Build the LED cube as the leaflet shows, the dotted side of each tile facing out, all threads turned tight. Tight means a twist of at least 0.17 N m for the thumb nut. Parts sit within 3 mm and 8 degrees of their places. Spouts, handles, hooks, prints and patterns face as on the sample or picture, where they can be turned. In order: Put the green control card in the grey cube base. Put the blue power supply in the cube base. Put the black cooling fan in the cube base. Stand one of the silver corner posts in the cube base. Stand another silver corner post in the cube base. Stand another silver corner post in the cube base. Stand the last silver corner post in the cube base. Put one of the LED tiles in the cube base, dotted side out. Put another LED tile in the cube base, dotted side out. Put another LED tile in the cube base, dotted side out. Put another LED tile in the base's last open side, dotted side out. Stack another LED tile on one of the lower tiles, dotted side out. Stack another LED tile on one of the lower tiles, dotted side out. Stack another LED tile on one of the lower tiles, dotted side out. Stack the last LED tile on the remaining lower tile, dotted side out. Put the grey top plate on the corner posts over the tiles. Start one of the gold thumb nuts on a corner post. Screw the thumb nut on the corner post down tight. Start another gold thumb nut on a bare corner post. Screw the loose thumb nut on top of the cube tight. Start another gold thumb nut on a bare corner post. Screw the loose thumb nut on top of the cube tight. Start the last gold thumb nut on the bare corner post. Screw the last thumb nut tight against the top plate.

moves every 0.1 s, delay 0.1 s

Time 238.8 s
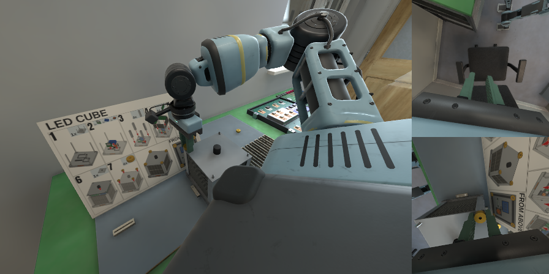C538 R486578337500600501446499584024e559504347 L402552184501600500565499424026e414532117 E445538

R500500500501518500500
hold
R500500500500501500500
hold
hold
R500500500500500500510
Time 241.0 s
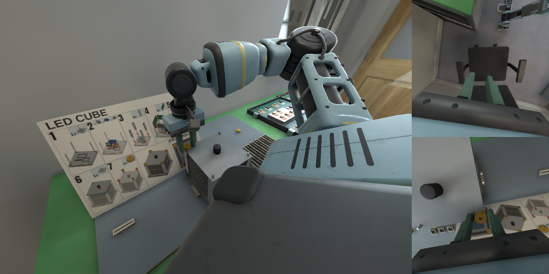C538 R486578337500600501436501423034e561513350 L402551184501600500565499424026e414532116 E445538

R500500500500440499500
R500500500500439500500e500510504
R500500500500439500500
R500501500500439500500
R500500500500439500500
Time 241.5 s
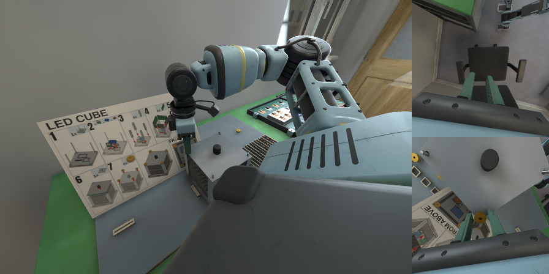C538 R486578337500600501531501405034e561516352 L402552184501600500565499424026e414532116 E445538

R500500500500440500500
R500500500501440500500e500506502
R500500500501439500500
R501500500500439499500
R500500501500439500500
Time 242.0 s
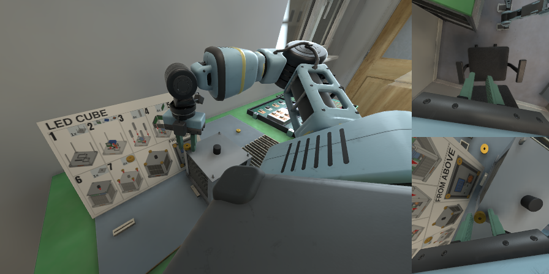C538 R486578337500600501600500497034e561519353 L402552184501600500565499424026e414532116 E445538

R500500500500439500500e500507502
R500500500500439500500
R500501500500439500500
R500500500500441500497
R500500500500448500500
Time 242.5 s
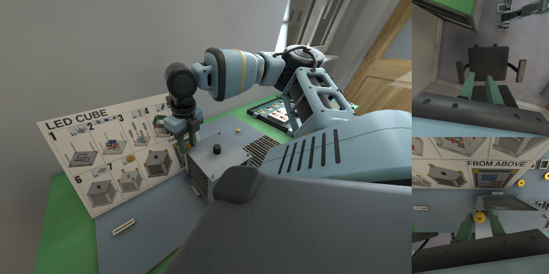C538 R486578337500600501546499589033e561521353 L402551184501600500565499424026e414532117 E445538

R500500500500459500470e501506502
R500500500500476500500
hold
hold
R500500500500503500500
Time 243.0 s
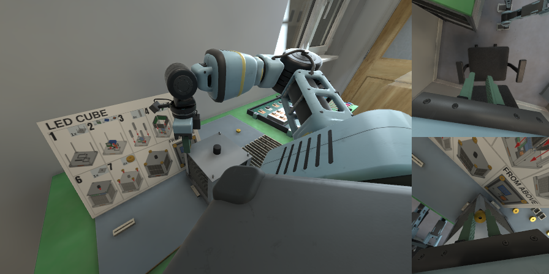C538 R486578337500600501498499600023e561523354 L402552184501600500565499424026e414532117 E445538

R500500500500515500500
R500500500500529500500
R500500501500544500500
R500500501500554500500
R500500501500558500500e500497499
